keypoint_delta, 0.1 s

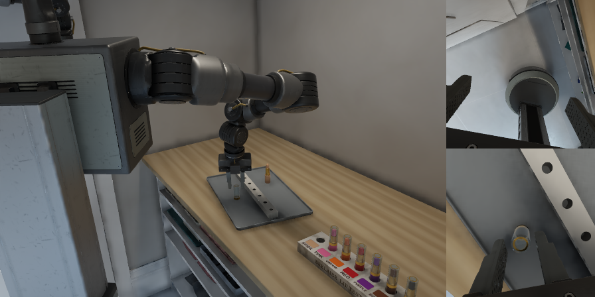R 13 612 1162, 1 99 17, 100 0 -4, 34. L -578 240 1362, 0 100 0, 99 0 -11, 110. Camera 675, -2 38 93, 100 5 0

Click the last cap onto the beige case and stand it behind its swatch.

R501516500500500501500500501 L500500500
